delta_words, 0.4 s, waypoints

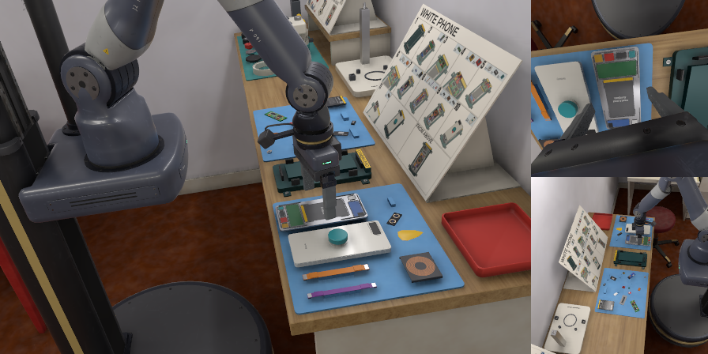R 39 545 770, 1 100 -1, -29 1 96, 96. Base. Camera 593, -6 53 84, 99 12 0

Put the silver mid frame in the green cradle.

R down 7 away 1 cw 10 B500500500
